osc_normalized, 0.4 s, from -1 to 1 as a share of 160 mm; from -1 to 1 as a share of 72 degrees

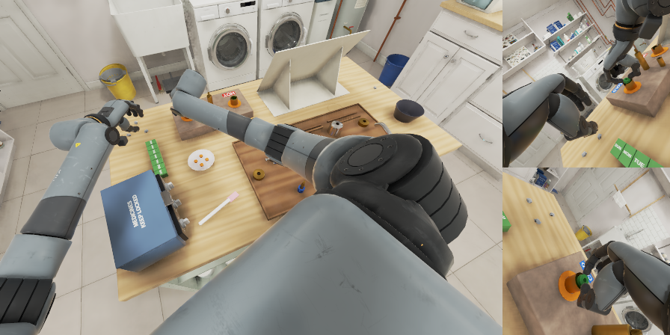R 763 -266 84, 16 -21 -97, 98 17 12, 7, tips 17 29 108, 25 60 109, 6 44 68, -13 42 60. L 744 -79 148, 33 -33 -88, -62 63 -47, 32, tips 17 -23 124, 26 -71 125, 6 -71 124, -15 -71 121. Base. Head -40 57. Camera 104 -45 634, 42 -36 -83, -65 -76 0

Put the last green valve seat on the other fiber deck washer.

[0.001, 0.003, -0.017, 0.000, 0.000, 0.000, 1.00, 0.000, 0.000, 0.000, 0.000, 0.000, 0.000, 0.000, 0.000, 0.000, 0.000, 0.000, 0.000, 0.000, 0.000, 0.000, 0.000, 0.000, 0.000, 0.34, 0.000, 0.000, 0.000, 0.000, 0.000, 0.000, 0.000, 0.000, 0.000, 0.000, 0.000, 0.000, 0.000, 0.000, 0.000, 0.000, 0.000]
